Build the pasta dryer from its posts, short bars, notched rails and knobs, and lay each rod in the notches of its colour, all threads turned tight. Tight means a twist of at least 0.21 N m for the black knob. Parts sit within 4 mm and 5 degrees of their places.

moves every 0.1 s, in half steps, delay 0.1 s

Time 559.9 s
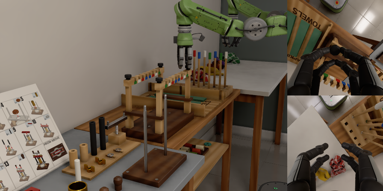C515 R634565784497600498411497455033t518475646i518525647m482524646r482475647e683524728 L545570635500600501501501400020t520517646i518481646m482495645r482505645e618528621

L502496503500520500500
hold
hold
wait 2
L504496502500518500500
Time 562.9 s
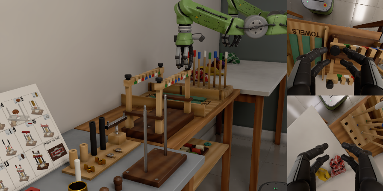C515 R634565784497600498411496455033t518475646i518525647m482524646r482475647e683524728 L546569637500600501462501408038t518526646i518473646m482477646r482523646e619526621

Lr500501500
hold
hold
L502480499
L503462500498500501500m500499500
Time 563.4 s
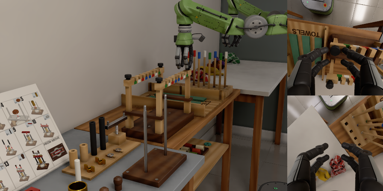C515 R634565784497600498411496455033t518475646i518525647m482524646r482475647e683524728 L546569637501600501462501408034t519525646i518475646m482476646r482524646e619526621

L502462512494508505500
L501474524489514506500
L499480537483522511500t500496499i500506499m500505499r500495499
L500482546480526513500t500499500i500501500m500500501r500500501
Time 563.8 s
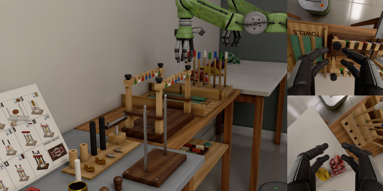C515 R634565784497600498411497455033t518475646i518525647m482524646r482475647e683524728 L545562640497600495456494411033t519525646i518475646m482476646r482524646e619522623

L501484550480528516500r500501501
L503484549480528516500m500498501
L504486547480528516500
L506488546478528515500
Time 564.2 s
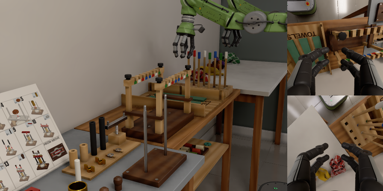C515 R634565784497600498411497455033t518475646i518525647m482524646r482475647e683524728 L545559649485598484442478422031t519523646i518477646m482476647r482523647e622522630

L509490547478528515500
L510490545480528516500
L513492546480528516500m500501500
L515494544480526516500
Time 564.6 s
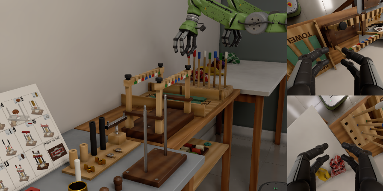C515 R634565784497600498411497455033t518475646i518525647m482524646r482475647e683524728 L546557660468591472430458443031t519524646i518477646m482476647r482524647e626523635

L515494542478526517500
L517496540478528517500m500501499r500498499
L519498541480528516500m500500499r500499500
L523502538480528516500m500499500
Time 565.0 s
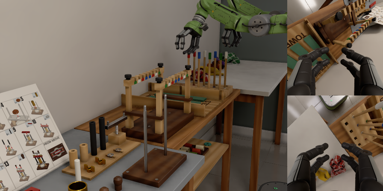C515 R634565784497600498411496455033t518475647i518525647m482524646r482475647e683524728 L549556670451581467427441466031t519524646i518477646m482477646r482523646e632526638

L526502536480528516500m500499500
L527506534478526515500
L529506533478526517500t500497499i500505499m500505499r500494498
L530508532478528517500t500499500i500501500m500501500r500500499
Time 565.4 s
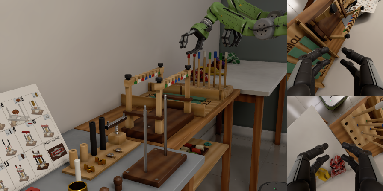C515 R634565784497600498411496455033t518475646i518525647m482524646r482475647e683524728 L553556678436569466430430490031t519524646i518477646m482477646r482523647e639530639

L532510531480528516500t500497499i500504499m500504499r500496499
L532510528480526516500t500501501i500499501m500499501r500502501
L534512527478526517500t500501501r500502501
L535512525478528517500t500501501m500498501
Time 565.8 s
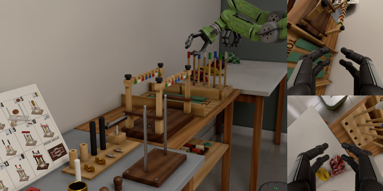C515 R634565784497600498411496455033t518475646i518525647m482524646r482475647e683524728 L560558685422555471440422515027t519522646i518479646m482479646r482520646e645534637

L535514525478528517500
L536514523480526516500
L536516523480526516500
L537518521477528516500
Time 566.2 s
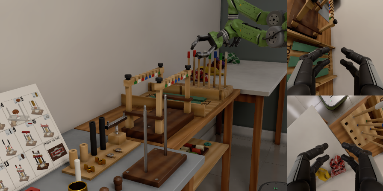C515 R634565784497600498411496455033t518475646i518525647m482524646r482475647e683524728 L567560691411540480455420538029t519523647i518478647m482478647r482522647e651538633

L537516521478528517500
L538518519478526517500t500499500m500501500r500499500
L539522517478526517500
L538522519478526517500
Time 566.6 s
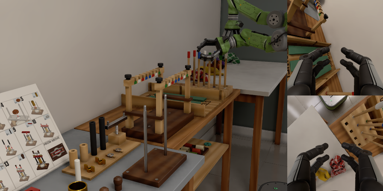C515 R634565784497600498411496455033t518475647i518525647m482524646r482475647e683524728 L575564696404526492474423559028t519522647i518478647m482478647r482522647e655542627

L536524517478526517500
L535526515478526517500
L536530513477528516500
L536532513477528516500i500501500
